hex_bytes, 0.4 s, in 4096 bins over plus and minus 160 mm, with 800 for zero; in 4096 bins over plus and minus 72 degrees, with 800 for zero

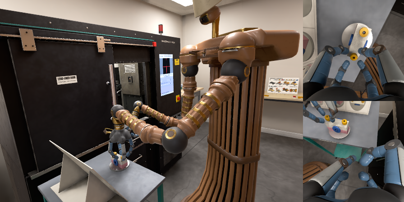R -223 534 1169, -34 70 -63, -39 50 77, 14, tips 0 0 179, 35 0 132, 0 34 132, -34 0 132. L -211 542 926, 0 100 0, -38 0 93, 46, tips 0 33 179, 33 0 179, 0 -33 179, -32 0 179. Base. Camera 1492, -1 22 98, 100 5 0

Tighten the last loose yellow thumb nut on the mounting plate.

800800800800800800ECC800800800800800800800800800800800800803800835800800800C34800800800800800800800800800800800800800800800
